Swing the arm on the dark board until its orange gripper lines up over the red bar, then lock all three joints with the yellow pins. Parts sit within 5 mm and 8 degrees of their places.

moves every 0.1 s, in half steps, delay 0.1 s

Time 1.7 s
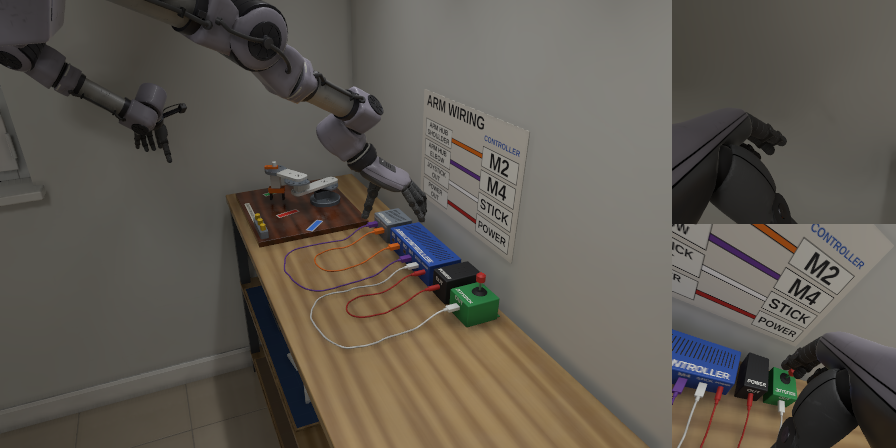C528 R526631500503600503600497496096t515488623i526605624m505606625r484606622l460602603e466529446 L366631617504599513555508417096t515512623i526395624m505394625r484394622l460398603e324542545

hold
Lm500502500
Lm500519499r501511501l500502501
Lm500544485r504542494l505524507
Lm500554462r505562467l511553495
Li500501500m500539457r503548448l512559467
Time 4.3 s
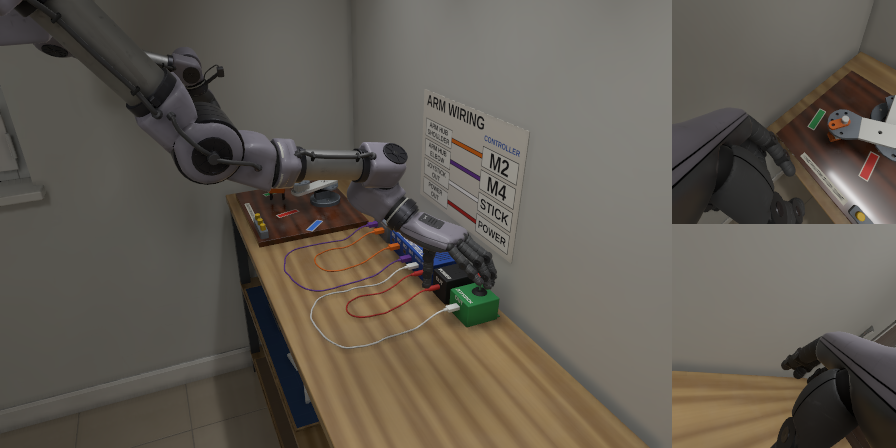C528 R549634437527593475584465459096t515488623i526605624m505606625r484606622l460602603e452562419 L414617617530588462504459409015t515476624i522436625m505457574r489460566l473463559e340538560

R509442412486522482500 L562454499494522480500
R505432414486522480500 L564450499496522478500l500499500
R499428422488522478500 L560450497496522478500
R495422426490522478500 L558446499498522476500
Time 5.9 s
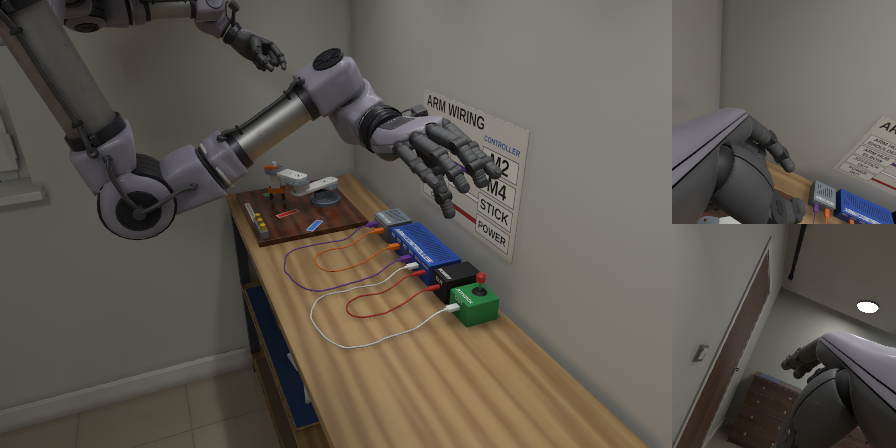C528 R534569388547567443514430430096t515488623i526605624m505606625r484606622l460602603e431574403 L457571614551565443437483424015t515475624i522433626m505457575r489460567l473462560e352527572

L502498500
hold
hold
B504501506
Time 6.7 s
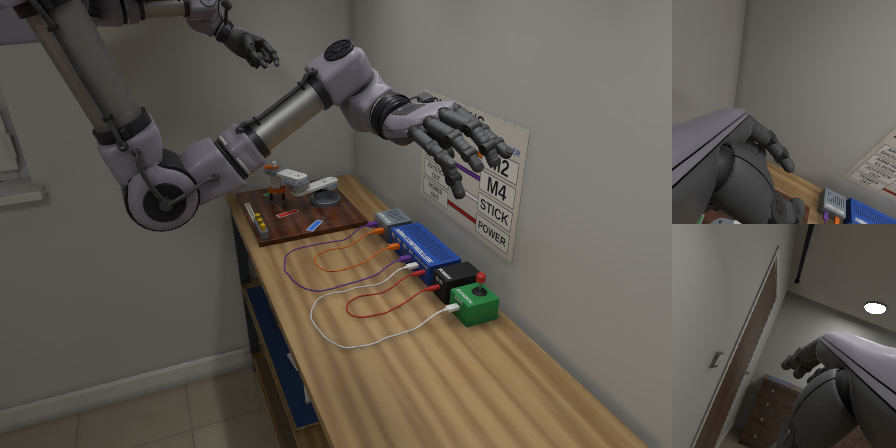C528 R543569403552567447519430431096t515488623i526605624m505606625r484606622l460602603e437574409 L449571623555564447443483420015t515475624i522433626m505457575r489460567l473462560e349526573

B533510553
B525507539
B512503519
hold
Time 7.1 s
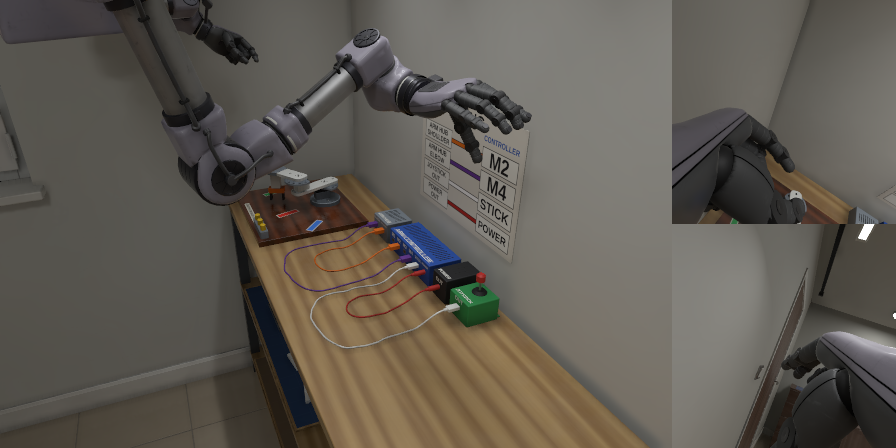C528 R557569434558567454528430434096t515488623i526605624m505606625r484606622l460602603e453574426 L434570640562564455455483413015t515475624i522433626m505457575r489460567l473462560e341526576

hold
hold
hold
hold
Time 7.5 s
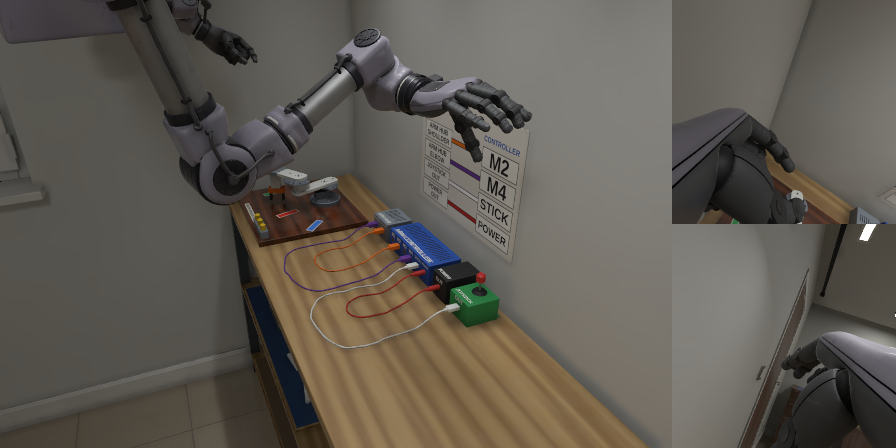C528 R557569434558567454528430434096t515488623i526605624m505606625r484606622l460602603e453574427 L434571639562564455455483413015t515475624i522433626m505457575r489460567l473462560e340526576

hold
R500504500 L500504500
R500512500e500512500 L500512500e500512500
R500522500e500524500 L500522500e500522500
R500530500e500534500 L500530500e500532502
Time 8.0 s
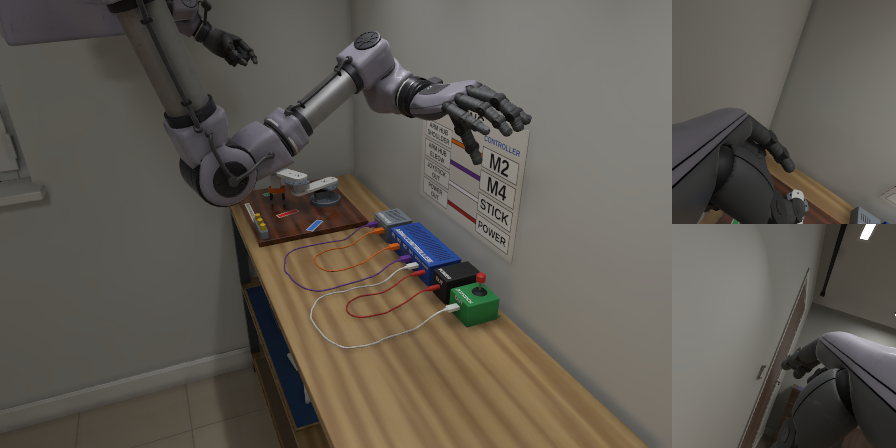C528 R557571434558567454528430434096t515488623i526605624m505606625r484606622l460602603e453575427 L434572639562564455455483413015t515475624i522433626m505457575r489460567l473462560e341527575

R500538500e500538500 L500538500e500538500
R500548500e500542500 L500548500e502546499
R500552500e498544500 L500554500e503552497
R500550500e498544500 L500550500e502548499
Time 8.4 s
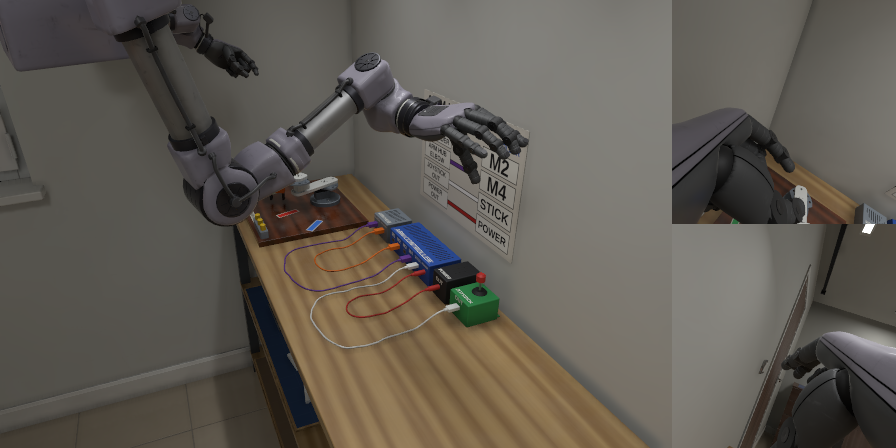C528 R557580434558567454528430434096t515488623i526605624m505606625r484606622l460602603e453582427 L434582639562564455455483413015t515475624i522433626m505457575r489460567l473462560e341536575

R500544500e500542500 L500544500e500542500
R500542500e500542500 L500540500e500540500
R500542500e500542500 L500542500e500542500
R500540500e500542500 L500540500e500540500
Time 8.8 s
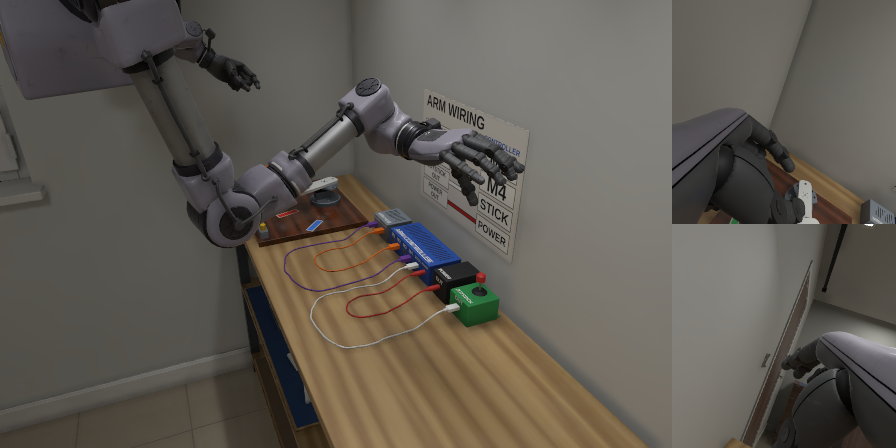C528 R557589434558567454528430434096t515488623i526605624m505606625r484606622l460602603e453592427 L434591639562564455455483413015t515475624i522433626m505457575r489460567l473462560e341545575

R500542500e500542500 L500542500e500542500
R500540500e500542500 L500540500e500540500
R500542500e500542500 L500542500e500542500
R500542500e500544500 L500542500e500542500
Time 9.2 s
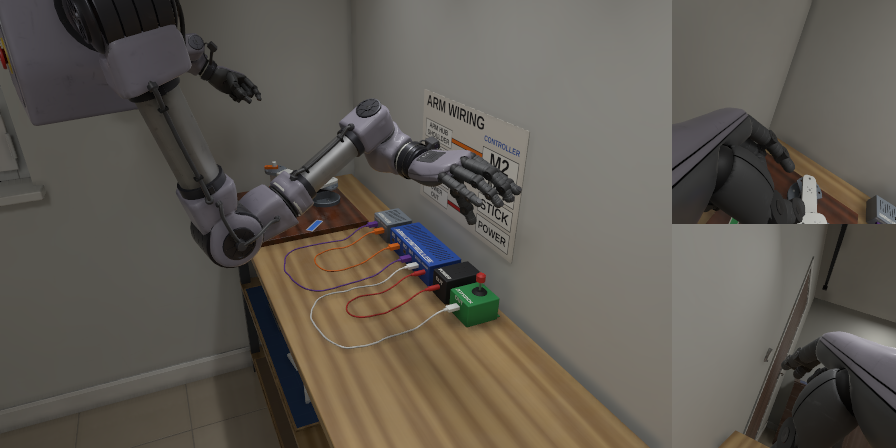C528 R557598434558567454528430434096t515488623i526605624m505606625r484606622l460602603e453600427 L434600639562564455455483413015t515475624i522433626m505457575r489460567l473462560e341554575

R500544500e500544500 L500544500e500542500
R500544500e500542500 L500544500e500544500
R500542500e500542500 L500542500e500542500
R500540500e500542500 L500540500e500540500
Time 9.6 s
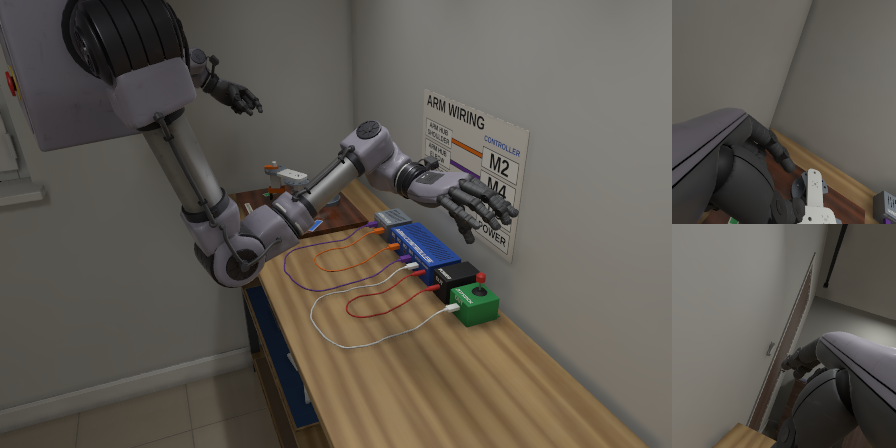C528 R557607434558567454528430434096t515488623i526605624m505606625r484606622l460602603e453610427 L434609639562564455455483413015t515475624i522433626m505457575r489460567l473462560e341564575

R500542500e500542500 L500542502e500542500
R500540500e500542500 L500540500e500540500
R500540500e500542500 L500540500e500540500
R500542500e500542500 L500542500e500542500
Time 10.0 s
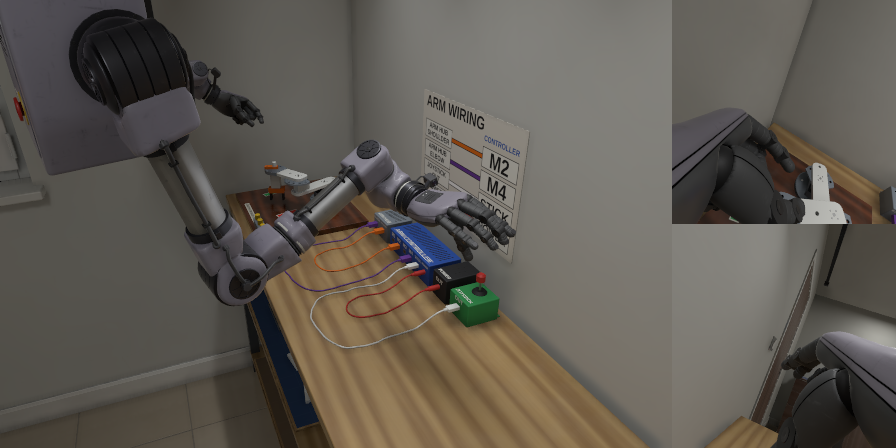C528 R557616434558567454528430434096t515488623i526605624m505606625r484606622l460602603e453618427 L434618639562564455455483413015t515475624i522433626m505457575r489460567l473462560e341572575

R500542500e500542500 L500542500e500542500
R500542500e500542500 L500542500e500542500
R500540500e500542500 L500540500e498540500
R500534500e501542502 L500536500e498536501
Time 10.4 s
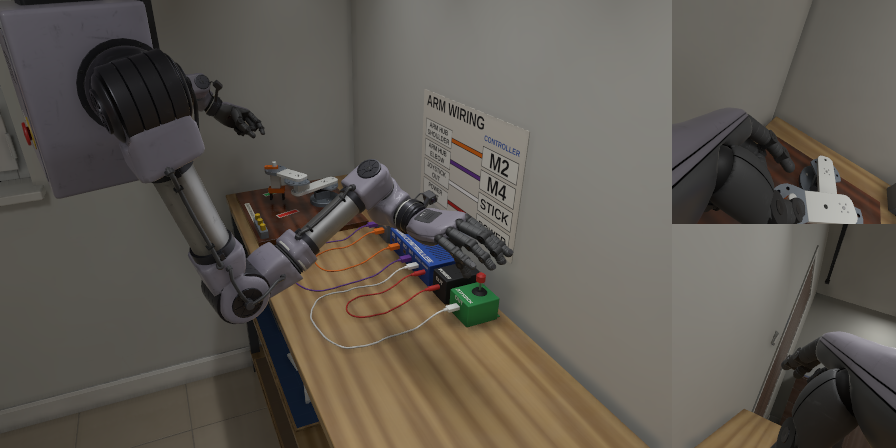C528 R557625434558567454528430434096t515488623i526605624m505606625r484606622l460602603e453627427 L434627639562564455455483413015t515475624i522433626m505457575r489460567l473462560e341581575

R500524500e501536502 L500524500e495526503
R500516500e501524502 L500514500e498516501
L500506500
hold
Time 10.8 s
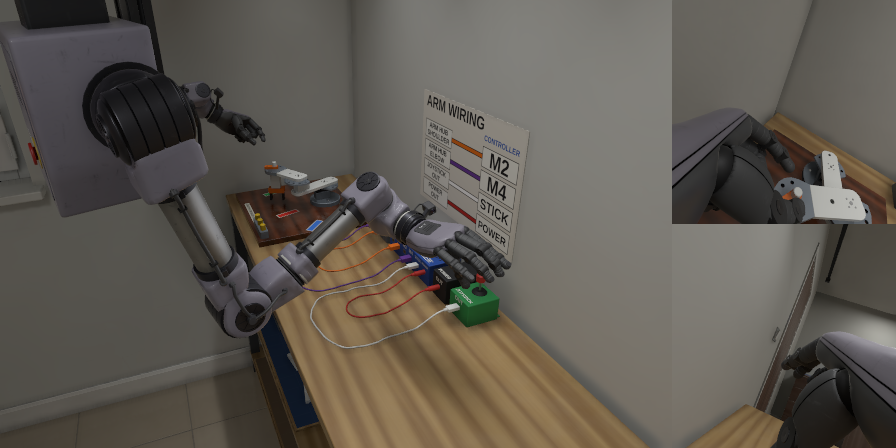C528 R557630434558567454528430434096t515488623i526605624m505606625r484606622l460602603e453635427 L434631639562564455455483413015t515475624i522433626m505457575r489460567l473462560e340587576

hold
hold
hold
L510514502500506500500
L524526504500512500500
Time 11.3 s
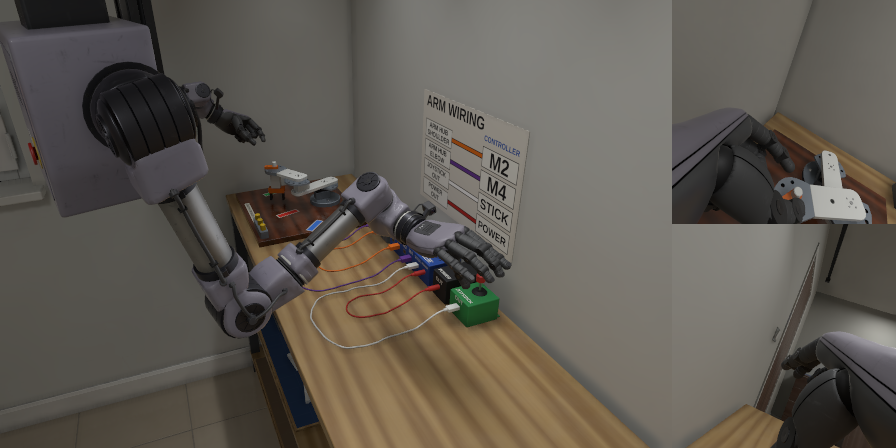C528 R557630434558567454528430434096t515488623i526605624m505606625r484606622l460602603e453635427 L434632639562564455454483413015t515475624i522433626m505457575r489460567l473462560e340587576

L541532501500522500500
L549534499500528500500
L544536498500528500500
L531542497500526500500
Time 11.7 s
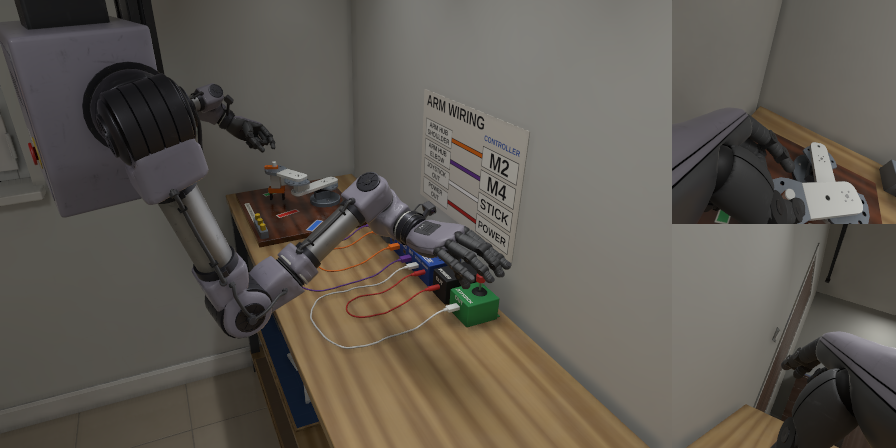C528 R557630434558567454528430434096t515488623i526605624m505606625r484606622l460602603e453635427 L442639639554564445440483422015t515475624i522433626m505457575r489460567l473462560e356598576

L515544497501518502500
L507542497501510502500
L500536500
L500528500500500500500
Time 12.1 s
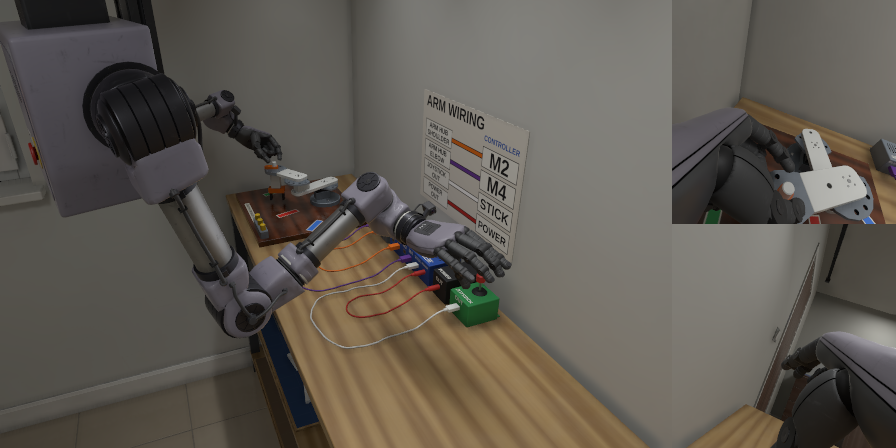C528 R557630434558567454528430434096t515488623i526605624m505606625r484606622l460602603e453635427 L445647638547564439432483429015t515475624i522433626m505457575r489460567l473462560e372600577

L500516502
hold
hold
L498500500
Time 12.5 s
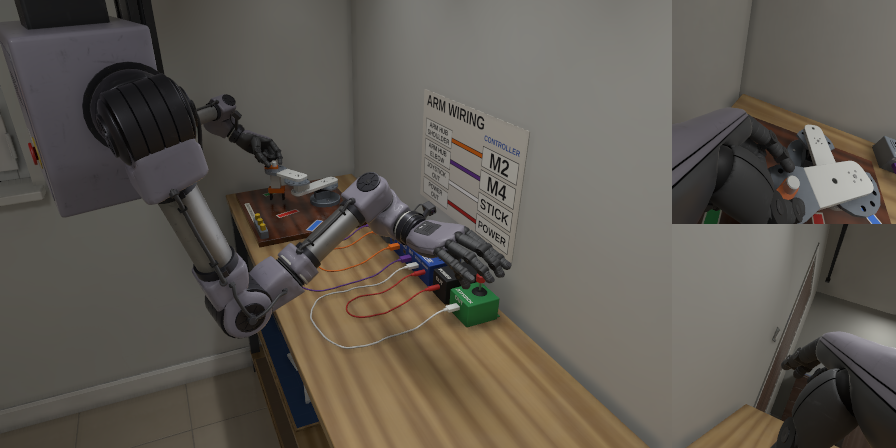C528 R557630434558567454528430434096t515488623i526605624m505606625r484606622l460602603e453635427 L445650638547564439432483429015t515475624i522433626m505457575r489460567l473462560e375600577

hold
hold
Lt500499500i500502500
Lt500495500i500506500
hold
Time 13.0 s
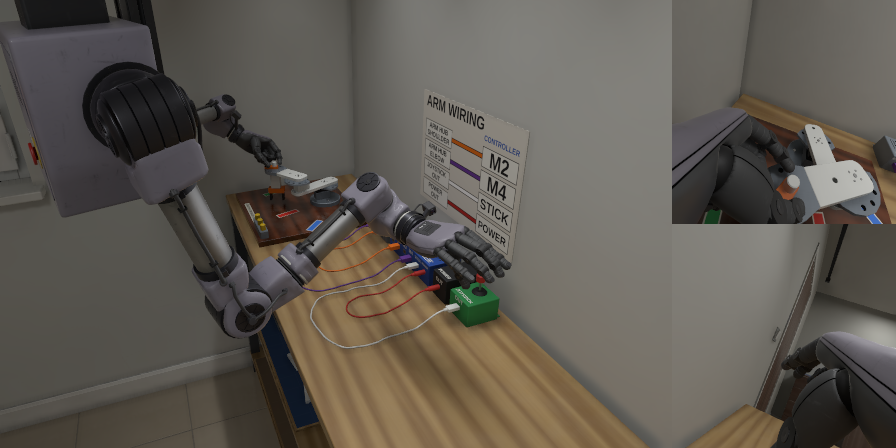C528 R557630434558567454528430434096t515488623i526605624m505606625r484606622l460602603e453635427 L445650638547564439432483429015t515475624i522433626m505457575r489460567l473462560e375601576

Lt500496500i500506500
Lt500496500i500506500
Li500506500
Lt500496500i500501499
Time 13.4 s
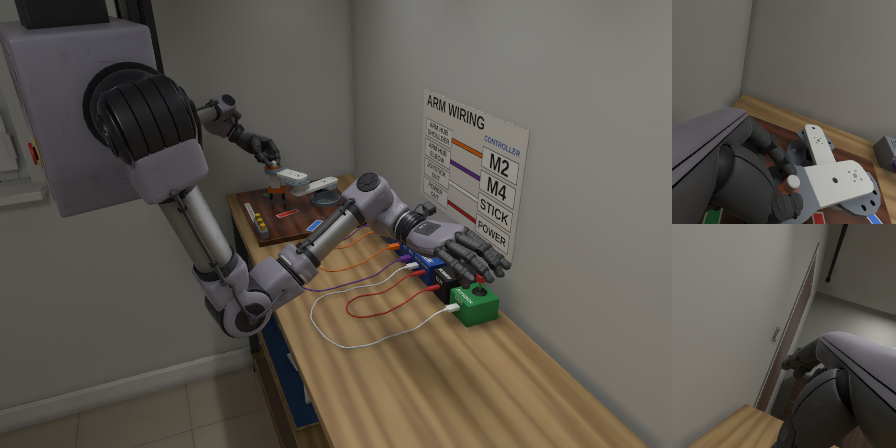C528 R557630434558567454528430434096t515488623i526605624m505606625r484606622l460602603e453635427 L445650638547564439432483429006t515469624i522440626m505457575r489460567l473462560e375601577

Lt499500500i500503499
Lt500491497i499511496m500500498r500500498l500500499
Lt502483494i499520492m500500497r500500497l500500497
Lt503477491i498524488m500500497r500500497
Lm500500497r500500497l500500498
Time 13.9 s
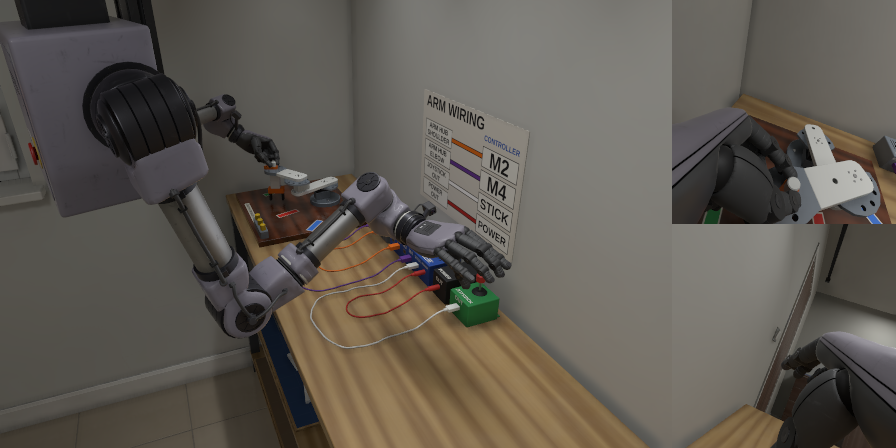C528 R557630434558567454528430434096t515488623i526605624m505606625r484606622l460602603e453635427 L445650638547564439432483429001t515467624i521444625m505457573r489460565l473462558e375601577

Lm500500497r500500497l500500498
Lm500500497r500500497l500500498
Li498524489m500500497r500500497l500500498
L499500498
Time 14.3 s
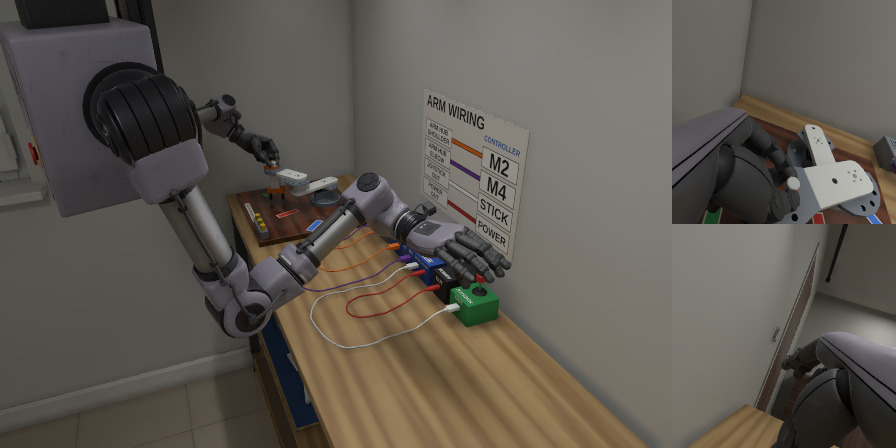C528 R557630434558567454528430434096t515488623i526605624m505606625r484606622l460602603e453635427 L445650638547564439432483429000t514466624i521444625m505457568r489460560l473462555e375601577

L497500485500496500500m500500497r500499497l500499498
L497502469500494500500
L498502448500490500500t505478492i498524488m500500497l500499498
R500500500 L501502434500488500500m500499498r500499499l500499498
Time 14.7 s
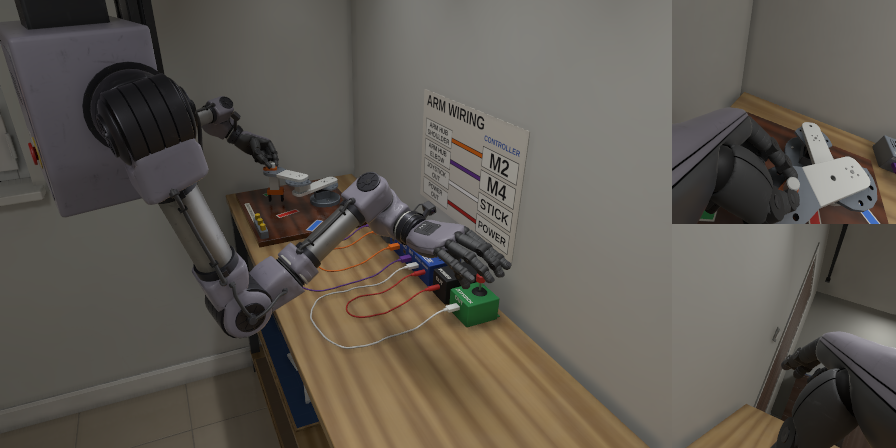C528 R557630434558567454528430434096t515488623i526605624m505606625r484606622l460602603e453635427 L444650634549565441434483427000t514466624i521444626m505457565r488459557l473461553e368603574

L506502423500486500500
L513502419498484500500
L522502415499484498500t505478491m500499499r500499499l500499499
L528502414500484498500
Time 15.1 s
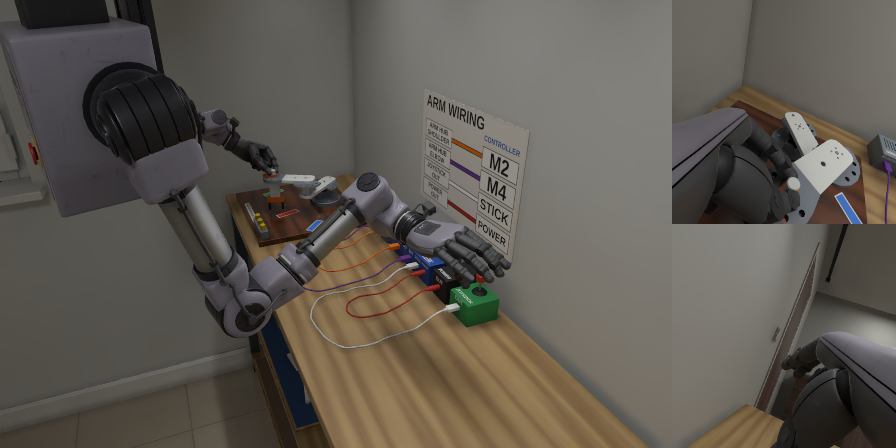C528 R557630434558567454528430434096t515488623i526605624m505606625r484606622l460602603e453635427 L446650619554565447443482420001t514466624i521445626m505456563r488458556l472460551e350606567

L538502416500484498500
L545502422499484498500
L552502428498484500500
L559502432500482500500
